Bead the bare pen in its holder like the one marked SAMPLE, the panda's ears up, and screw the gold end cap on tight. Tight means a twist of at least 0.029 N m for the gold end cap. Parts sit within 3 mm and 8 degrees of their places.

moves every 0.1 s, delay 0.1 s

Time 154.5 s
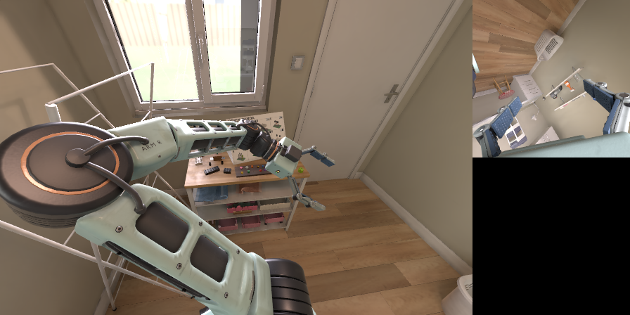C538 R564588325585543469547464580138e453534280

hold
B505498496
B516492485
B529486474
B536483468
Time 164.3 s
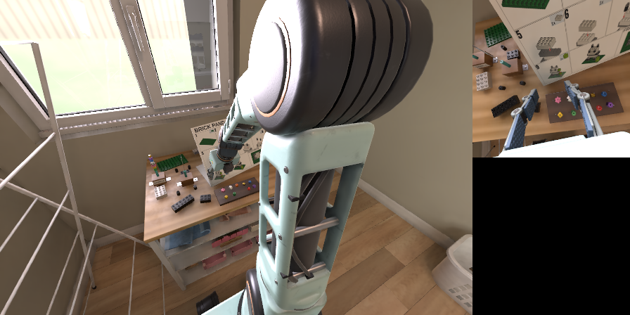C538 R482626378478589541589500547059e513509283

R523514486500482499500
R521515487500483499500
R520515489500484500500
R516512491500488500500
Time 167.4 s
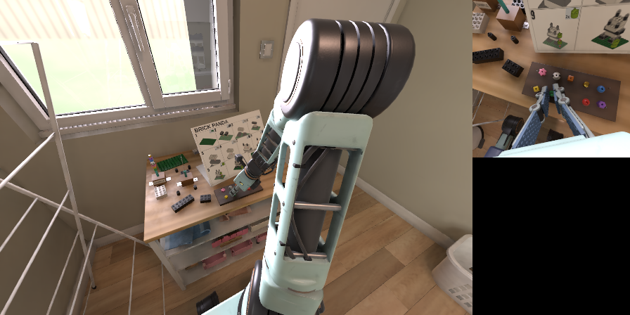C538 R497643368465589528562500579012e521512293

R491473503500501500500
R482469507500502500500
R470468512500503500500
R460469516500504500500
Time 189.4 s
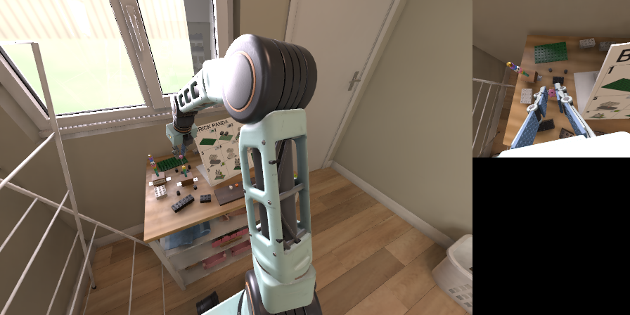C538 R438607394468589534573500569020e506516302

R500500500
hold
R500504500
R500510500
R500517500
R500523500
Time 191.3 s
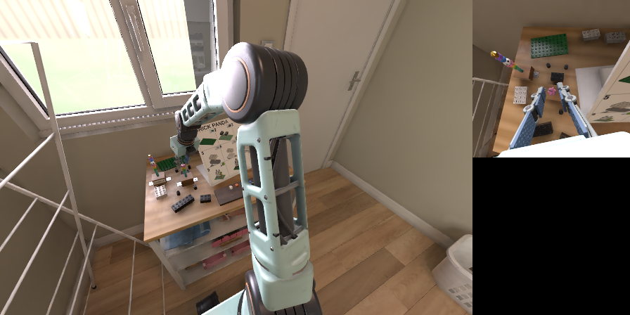C538 R439619393468589534573499569031e506518305

R524487478500499500500
R533498477500495500500
R540512479500491500500
R545521481500488500500
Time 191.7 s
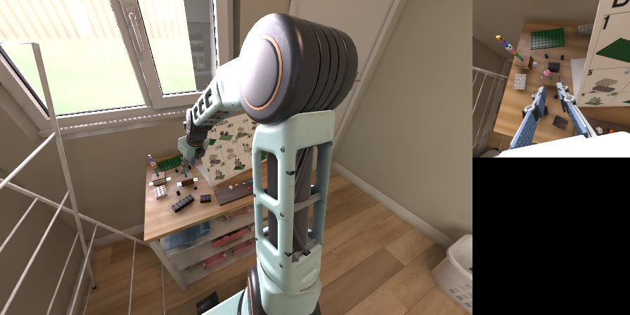C538 R451616383467588533569499572028e511513294

R546523482499487500500
R547524486499488499500
R548525492500488499500
R549525499500488500500e529507515
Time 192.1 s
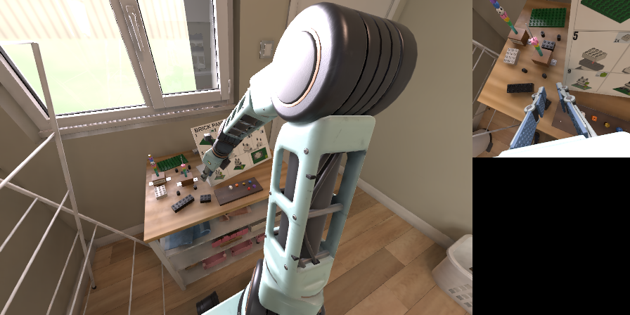C538 R470626376461588526556499583028e519511291

R548523505500490500500e531510518
R540518507500493499500e525510516
R528513506500495499500
R518509505500496499500
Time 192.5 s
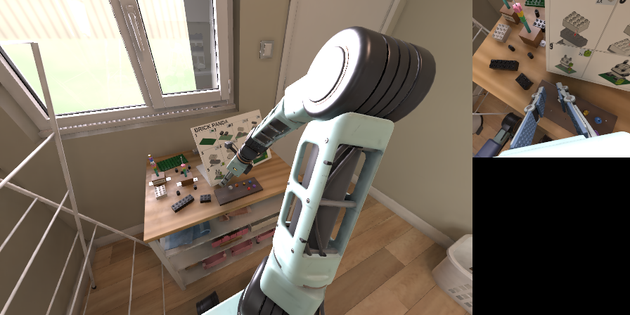C538 R490636377458588521543500590028e534516298

R511505503
R506502502
R503501502
hold
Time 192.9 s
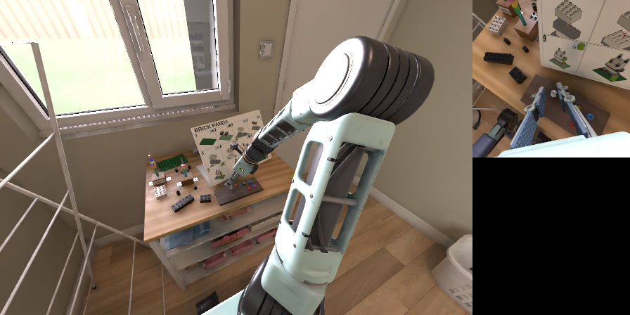C538 R494637378458589520542500591028e536517300

hold
hold
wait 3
R500506499500496500500
R500512499500494500500
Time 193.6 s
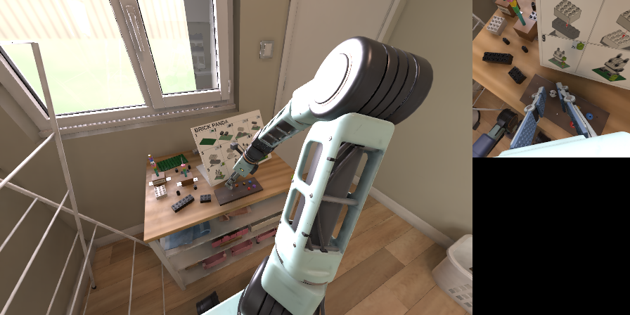C538 R493637378458589520542500591028e535517300

R500514500500495500500
R500512500
R500509500500499500500
R500506500
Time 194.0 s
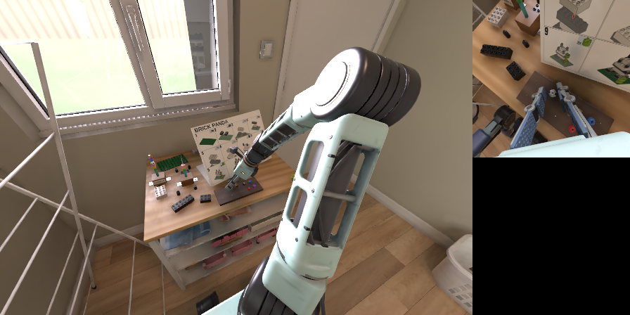C538 R493642378457589517535500594028e539520304

hold
hold
R500500500500500500486
hold
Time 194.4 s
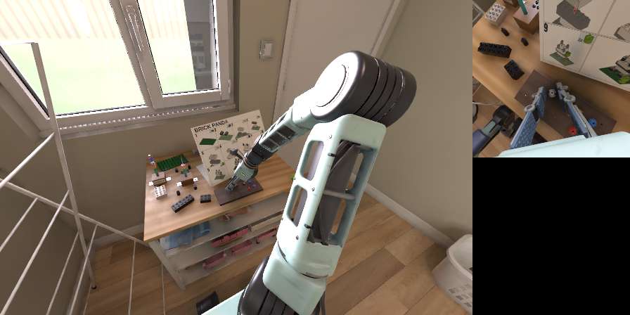C538 R493644378457589516535500594028e539521305

hold
hold
hold
hold
R500492500500500500496
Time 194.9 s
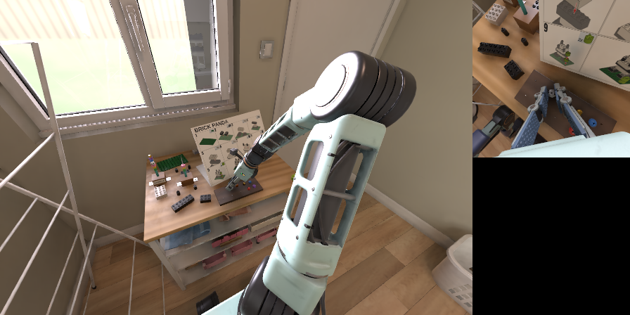C538 R493644378457589516535500594017e539521305

R499484500
R494475502500502500500
R486469504500504500500
R473467506500506500500
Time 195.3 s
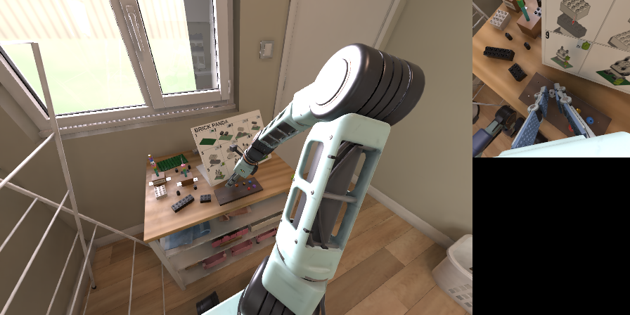C538 R492638378457589517536500593017e536518301

R463468509500508500500
R459470510500509500500
R459470510500510501500
R459470510500510501500
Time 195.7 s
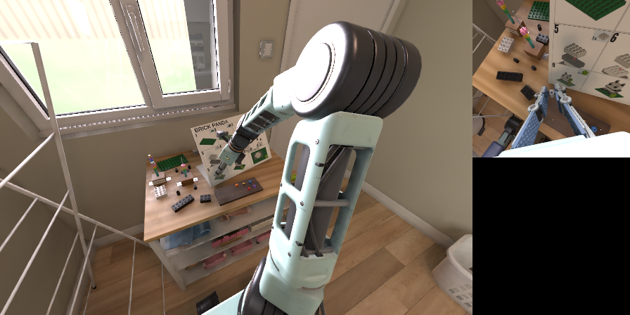C538 R479624382460589522546499589017e526514296

R459469511500509501500
R459471511500509500500
R458473511500510500500
R455477511500510501500
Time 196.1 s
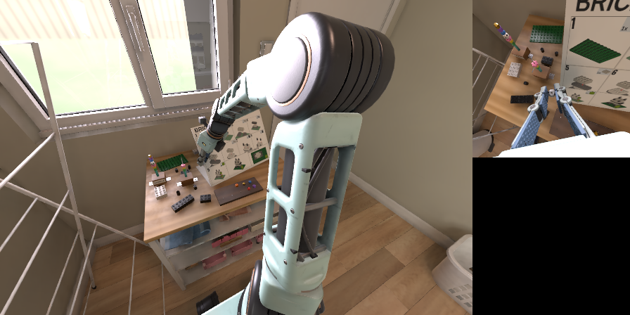C538 R459609388463589528560499580017e516513295

R457483511501510501500
R463490509501508501500
R472496507500506501500
R483499505500504501500
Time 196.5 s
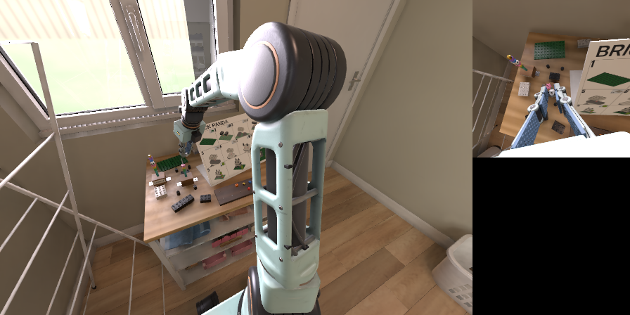C538 R442603393467588533570499572017e509515300

R490500503500503500500
R495499501
R497500501
hold
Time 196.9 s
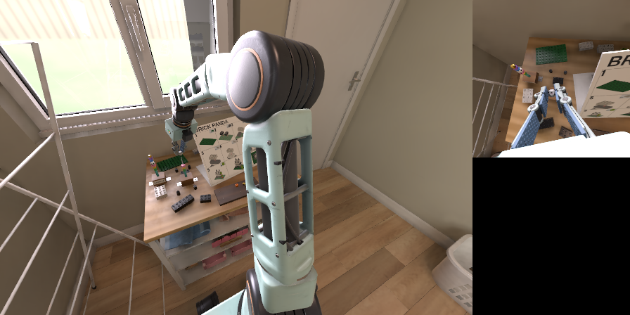C538 R438602394468588534572499569017e508515301

R499501500
hold
hold
hold
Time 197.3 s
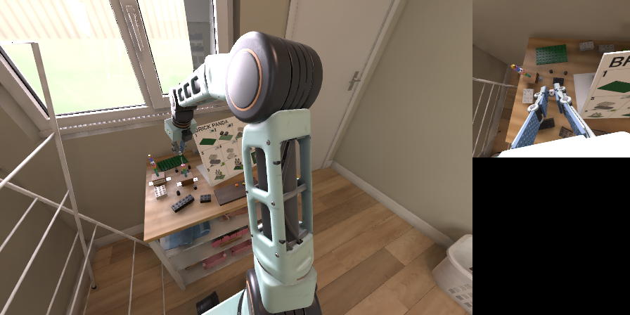C538 R437603394468588534572499569017e508515301

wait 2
R500504500
R500508500
R500509500
R500506500
R500505500
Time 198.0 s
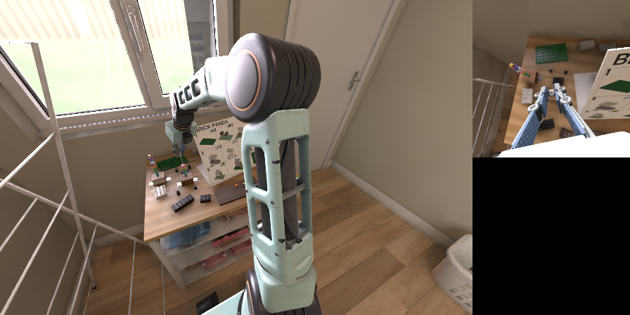C538 R437606394468588534572500569017e507516302

R500504500
R500503500
hold
hold
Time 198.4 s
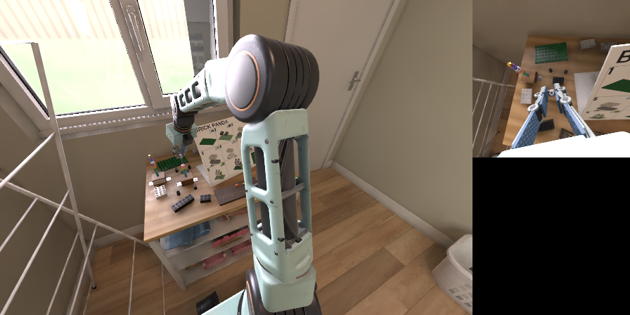C538 R437607394468588534572499569017e507516303

hold
R500505500
R500511500
R500517500
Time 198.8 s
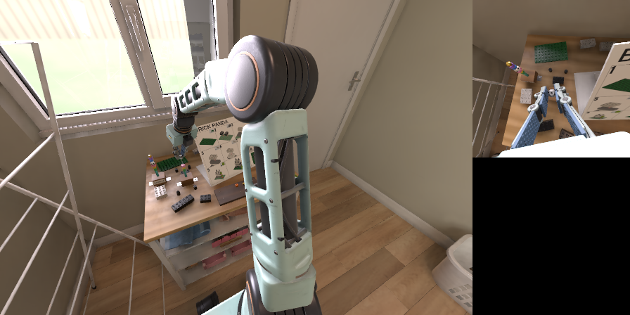C538 R437609394468588534572499569017e507516303

R500520500
R500517500
R501512500
R501506500
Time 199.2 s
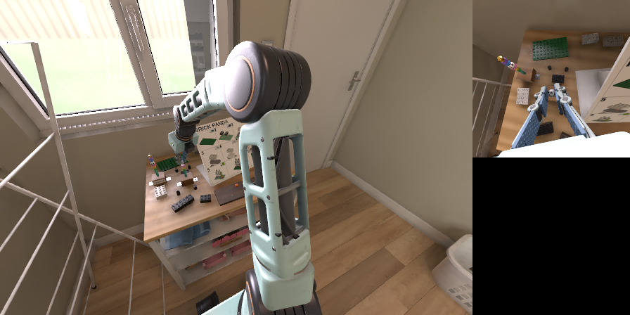C538 R437616394468588534572499569017e507518305

R500504500500500500512
R500502500
hold
hold
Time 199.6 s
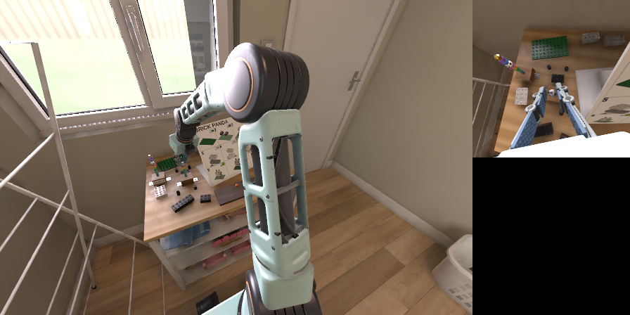C538 R438618394468588534572499569030e506518306

hold
hold
R504496495
R510491490
R517486484
